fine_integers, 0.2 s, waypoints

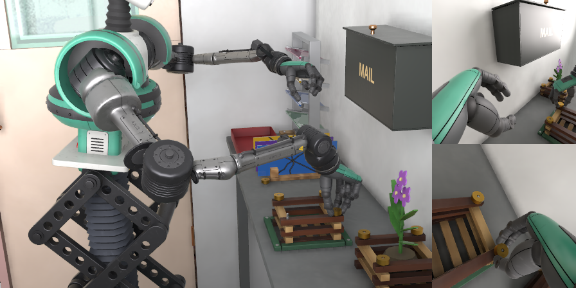R 566 -166 86, -1 0 -100, 69 72 -1, 18, tips 15 29 124, 24 61 125, 6 63 125, -10 41 57, -22 41 52. L 519 170 291, 11 -70 -71, -85 30 -43, 32, tips 15 -23 124, 24 -71 125, 6 -70 125, -10 -40 66, -21 -39 59. Base. Camera 402 -1432 641, -8 95 -29, 100 7 -4
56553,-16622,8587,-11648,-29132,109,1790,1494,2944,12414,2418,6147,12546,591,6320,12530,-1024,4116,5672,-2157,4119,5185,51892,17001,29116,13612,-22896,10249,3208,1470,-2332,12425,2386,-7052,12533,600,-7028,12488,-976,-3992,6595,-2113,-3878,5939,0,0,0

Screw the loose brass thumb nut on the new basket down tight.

56586,-16710,8451,-17893,-25752,94,276,1508,3887,12200,2320,5640,12415,607,5623,12223,-1024,4316,5572,-2145,4214,5107,51927,16974,29103,13620,-22900,10240,3211,1452,-2310,12426,2379,-7014,12494,599,-6990,12494,-981,-3983,6589,-2054,-3887,5870,-6,-14,-2
